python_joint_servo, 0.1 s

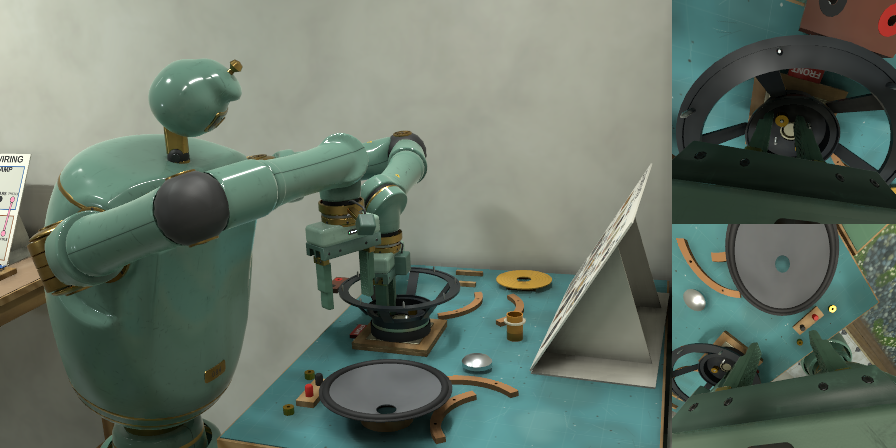R joints 126 15 -93 102 -104 106 -104, 453 -7 166, 0 0 -100, -39 -92 0, 68. L joints 113 51 -99 130 123 -102 -60, 418 190 57, 0 0 -100, -16 99 0, 29. Torso joints 190. Base. Camera 1061 -1049 616, -49 83 -27, 87 49 -7
right.servo_j([2.204, 0.260, -1.631, 1.785, -1.813, 1.853, -1.818])
right.gripper.move(0.068)
left.servo_j([1.970, 0.888, -1.724, 2.276, 2.150, -1.786, -1.042])
left.gripper.move(0.029)
torso.move(0.190)
base.move(0.000, 0.000, 0.000)

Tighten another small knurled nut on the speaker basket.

left.servo_j([1.969, 0.887, -1.724, 2.276, 2.149, -1.783, -1.039])
left.gripper.move(0.026)
